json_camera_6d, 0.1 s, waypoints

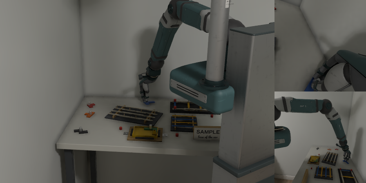R 44 38 1955, 5 97 24, -40 -20 89, 4, tips 15 36 125, 21 56 126, 4 56 126. Camera 768, 0 -93 -36
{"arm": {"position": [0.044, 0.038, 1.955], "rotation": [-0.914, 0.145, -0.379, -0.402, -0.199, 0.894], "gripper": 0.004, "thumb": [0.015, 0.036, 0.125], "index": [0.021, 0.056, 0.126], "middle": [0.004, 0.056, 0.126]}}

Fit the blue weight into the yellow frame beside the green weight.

{"arm": {"position": [0.034, -0.003, 1.917], "rotation": [-0.915, 0.146, -0.376, -0.399, -0.204, 0.894], "gripper": 0.000, "thumb": [0.015, 0.040, 0.124], "index": [0.021, 0.053, 0.125], "middle": [0.005, 0.054, 0.125]}}
